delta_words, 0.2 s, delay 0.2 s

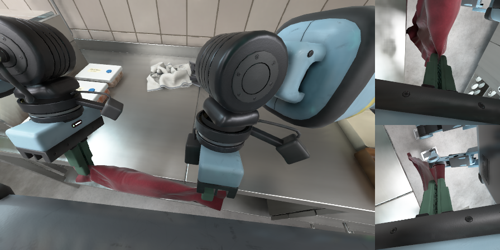R 37 273 56, -6 93 -37, -14 -37 -92, 3. L -210 274 102, -6 93 -37, -16 -37 -91, 3. Base. Head 6 53. Camera 393, 0 79 61, 100 0 0

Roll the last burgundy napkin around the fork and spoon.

R down 3 tipaway 0 close 3 L down 3 tipaway 0 close 1 E499500
